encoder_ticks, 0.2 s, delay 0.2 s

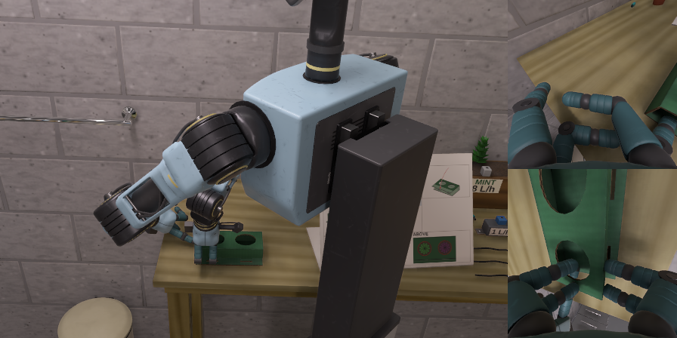R joints 64 -8 -120 82 -126 81 151, 329 38 31, 26 -24 -93, -67 65 -36, 28, tips 19 -24 109, 19 20 107, -19 20 107, -19 -26 111. L joints 41 22 -79 53 133 -41 -22, 474 -1 25, 6 -84 -53, -99 0 -11, 25, tips 19 -25 104, 19 -66 131, -19 22 85, -19 99 108. Torso joints 875. Base. Camera -484 728 927, 59 -62 -52, -71 -71 4
2781,1954,681,2976,616,2964,3763,28,19,-24,109,19,20,107,-19,20,107,-19,-26,111,2518,2299,1152,2651,3559,1577,1801,25,19,-25,104,19,-66,131,-19,22,85,-19,99,108,875,0,0,2048

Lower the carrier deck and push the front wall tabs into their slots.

2779,1953,685,2970,623,2960,3753,28,19,-24,109,19,21,108,-19,20,107,-19,-16,107,2486,2294,1185,2645,3565,1595,1713,25,19,-25,104,19,-66,131,-19,22,85,-19,85,120,874,0,0,2048
